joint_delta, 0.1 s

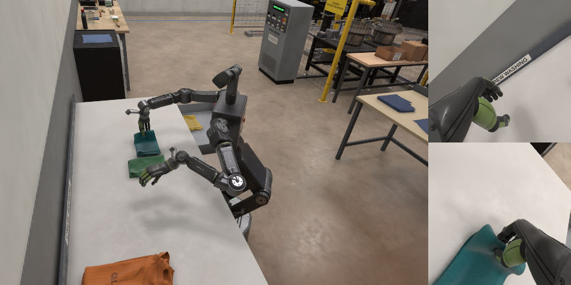R joints 84 -2 -87 50 70 -92 106, 578 22 880, -23 32 -92, 54 -75 -39, 8, tips 16 38 123, 21 60 125, 4 61 125, -13 56 122, -28 57 109. L joints -56 50 60 139 27 -62 53, 326 518 960, 35 23 -91, -75 -51 -42, 43, tips 15 -18 124, 21 -76 125, 4 -76 125, -12 -76 121, -28 -79 109. Torso joints 385. Base. Camera -166 1516 2001, 14 -80 -58, -97 -22 8

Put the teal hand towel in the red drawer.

R532487507529497453530492t501514495i499490497m501496498r500499500l500500500 L500500500500500500500501t500500500i500501500r500501500l501500500 B500500500
